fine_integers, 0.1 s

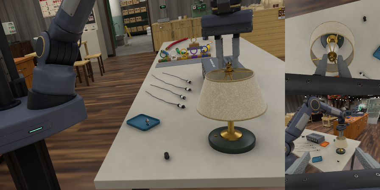R 366 -61 1186, 6 98 -17, 100 -6 5, 110. L 498 522 986, 0 0 -100, -83 -56 0, 24. Camera 916 58 1141, -84 43 -33, 49 86 -15
36611,-6054,118633,-13565,-13378,-12032,11000,49828,52172,98600,-27714,14775,14,2351

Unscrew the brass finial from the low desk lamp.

36616,-6056,118631,-13558,-13381,-12043,11000,49802,52179,98600,-23323,21046,16,2351
